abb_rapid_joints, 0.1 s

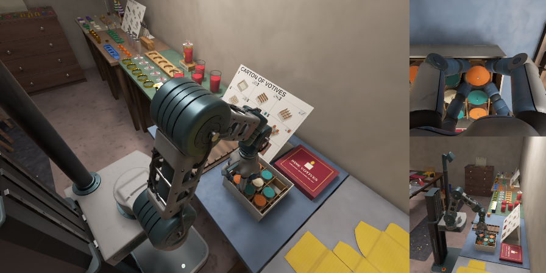R joints 87 -86 10 125 0 45 -42, 380 -171 67, 0 0 -100, 75 66 0, 41, tips 0 -30 157, 30 0 157, 0 30 157, -29 0 157. Torso joints 543. Base. Camera 18 -337 694, 48 49 -73, 74 -67 4
MoveAbsJ [86.8,-86.0,10.5,124.7,0.3,44.6,-42.5], vmax, fine, tool0;
g_MoveTo 40.8;
Set_thumb [0.0,-29.8,156.7];
Set_index [30.2,0.0,156.5];
Set_middle [0.0,30.0,156.5];
Set_ring [-29.4,0.0,156.8];
Set_torso [543.4];
Set_base [0.0,0.0,0.0];

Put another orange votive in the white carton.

MoveAbsJ [86.8,-86.0,10.4,124.7,0.3,44.7,-42.5], vmax, fine, tool0;
g_MoveTo 45.2;
Set_thumb [0.0,-32.8,156.7];
Set_index [33.2,0.0,156.5];
Set_middle [0.0,33.0,156.5];
Set_ring [-32.4,0.0,156.8];
